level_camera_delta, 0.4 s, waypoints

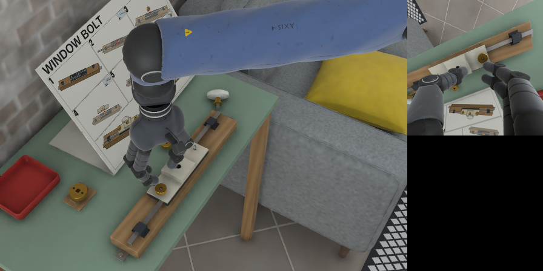R -88 899 653, -1 100 0, -84 -1 -54, 30, tips 0 -26 176, 15 26 179, -15 26 178. Base. Camera 992, 0 77 64, 100 0 0

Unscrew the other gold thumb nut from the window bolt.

R500501475499582500500t500500500i500500500m500500500 B500500500
